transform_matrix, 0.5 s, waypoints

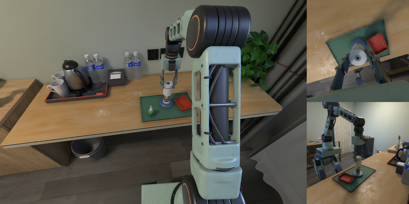R 598 4 169, 0 0 -100, 0 -100 0, 55. Camera 0 130 649, 69 -4 -72, -6 -100 0
matrix: 1.000 0.002 -0.002 0.598 0.002 -1.000 0.003 0.004 -0.002 -0.003 -1.000 0.169; gripper: 0.055

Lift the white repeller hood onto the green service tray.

matrix: 1.000 0.002 -0.005 0.619 0.002 -1.000 0.003 0.056 -0.005 -0.003 -1.000 0.197; gripper: 0.053
